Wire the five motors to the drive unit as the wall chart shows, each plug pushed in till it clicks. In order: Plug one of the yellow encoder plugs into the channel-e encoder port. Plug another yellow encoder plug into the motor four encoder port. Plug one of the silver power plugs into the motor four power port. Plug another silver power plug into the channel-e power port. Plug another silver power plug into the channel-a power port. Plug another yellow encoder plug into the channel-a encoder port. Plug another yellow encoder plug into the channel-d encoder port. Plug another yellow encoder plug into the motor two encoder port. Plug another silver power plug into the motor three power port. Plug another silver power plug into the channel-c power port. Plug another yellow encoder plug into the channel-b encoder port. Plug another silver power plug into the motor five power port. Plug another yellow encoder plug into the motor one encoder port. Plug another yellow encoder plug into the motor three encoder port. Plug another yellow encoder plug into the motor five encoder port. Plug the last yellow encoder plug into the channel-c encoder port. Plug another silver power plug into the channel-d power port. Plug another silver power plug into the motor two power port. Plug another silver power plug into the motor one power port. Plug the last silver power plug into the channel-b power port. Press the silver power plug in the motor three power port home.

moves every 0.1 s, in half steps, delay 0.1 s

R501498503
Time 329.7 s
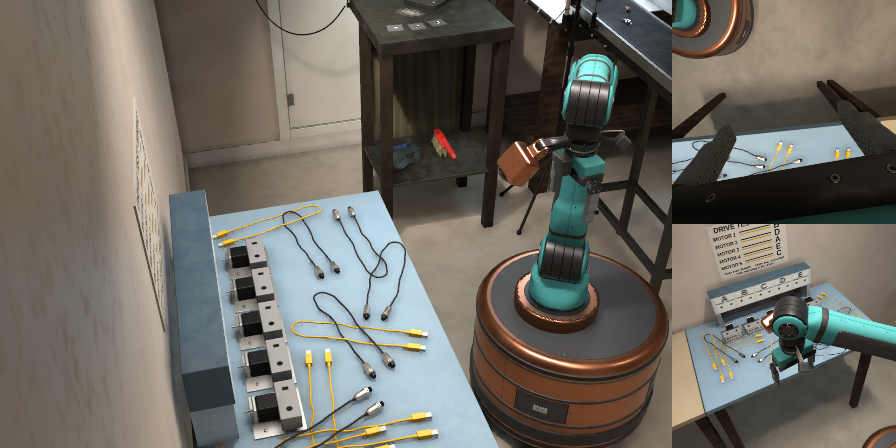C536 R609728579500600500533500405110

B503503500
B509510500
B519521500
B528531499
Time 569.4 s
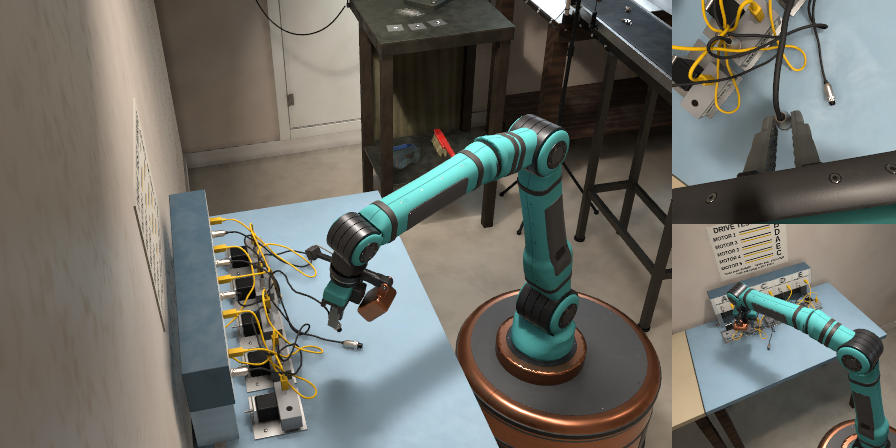C536 R484779547476597508537502593017

R412494369511494556500
R413498369509492552500
R421526380508492544500
R434558398510492533500
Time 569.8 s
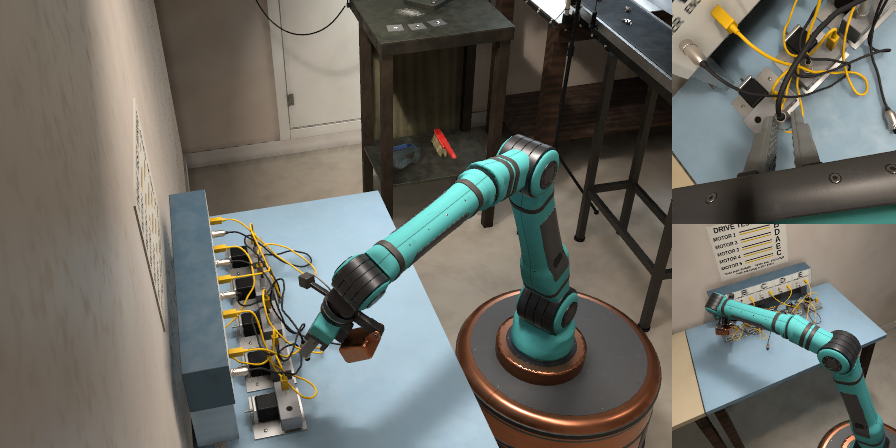C536 R469778526448585513533506594017

R455584431510494518500
R473592463513496506500
R489576487510498499500
R497554499
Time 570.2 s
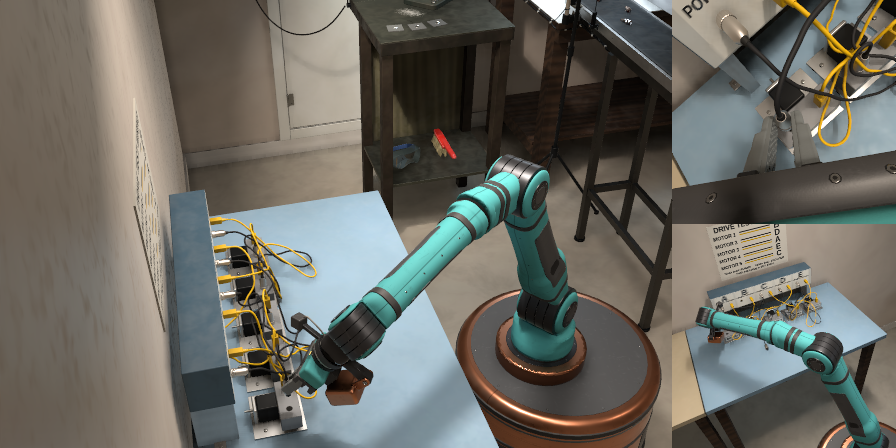C536 R461793514439578517529502596017

R501528502503500497500
hold
hold
hold
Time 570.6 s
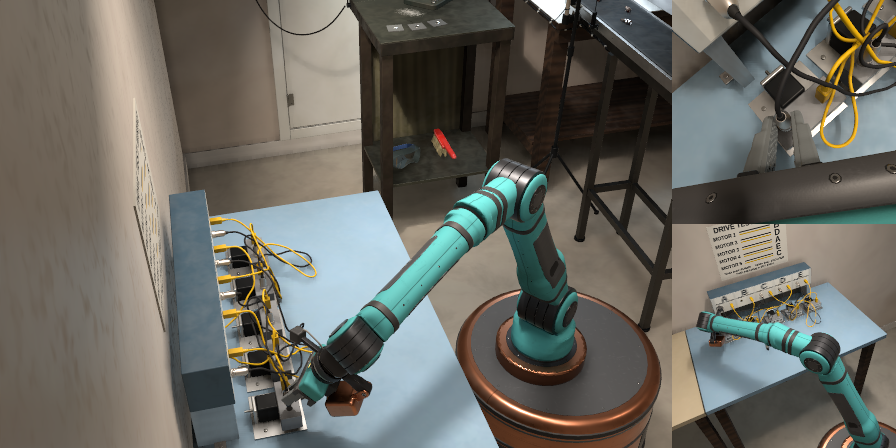C536 R461796514440578518529501596017

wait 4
R501496504
hold
hold
R501498504501500502500
R503502501502500506500
R503506501503500510500
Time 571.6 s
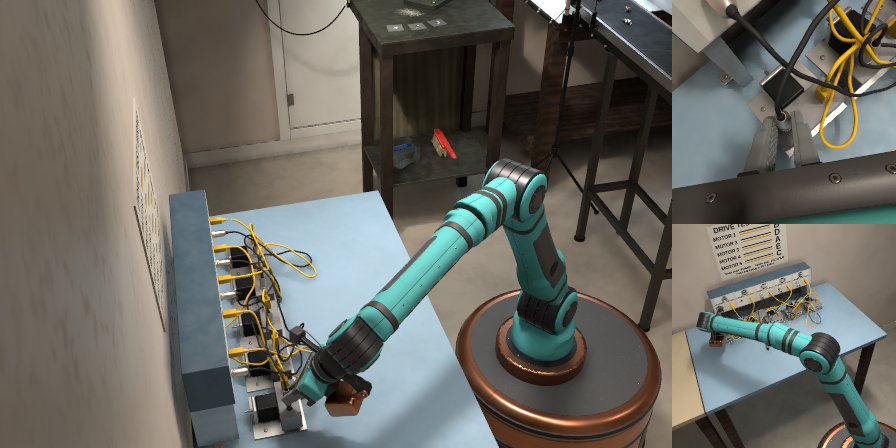C536 R461797514440578518529500596017

R503510501
R501510504
R501510504
R501512504
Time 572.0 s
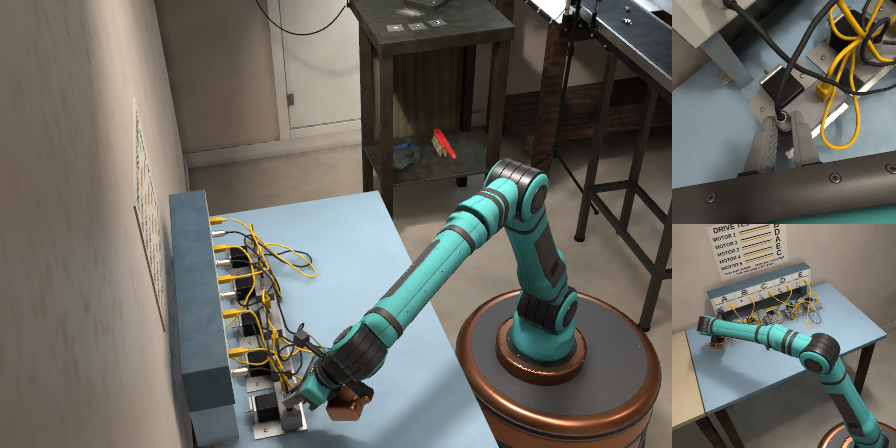C536 R461799514437575519529500596017

R501512502
R501512502
R499516503
R499516503
